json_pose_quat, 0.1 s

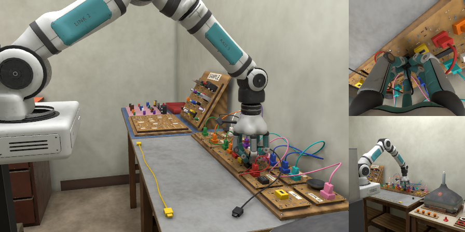R 672 27 47, 3 0 -100, 100 -1 3, 6, tips 0 -11 143, 14 0 141, 5 10 140, -6 10 140, -14 -1 141. Base. Camera 237 -723 373, 24 95 -22, 97 -25 0
{"arm": {"position": [0.672, 0.027, 0.047], "rotation": [0.012, 0.711, 0.703, 0.011], "gripper": 0.006, "thumb": [0.000, -0.011, 0.143], "index": [0.014, 0.000, 0.141], "middle": [0.005, 0.010, 0.140], "ring": [-0.006, 0.010, 0.140], "little": [-0.014, -0.001, 0.141]}, "base": [0.000, 0.000, 0.000]}

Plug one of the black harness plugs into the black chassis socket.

{"arm": {"position": [0.675, 0.028, 0.045], "rotation": [0.012, 0.711, 0.703, 0.010], "gripper": 0.026, "thumb": [0.000, 0.018, 0.118], "index": [-0.022, 0.007, 0.107], "middle": [-0.013, -0.018, 0.108], "ring": [0.013, -0.017, 0.109], "little": [0.022, 0.006, 0.107]}}
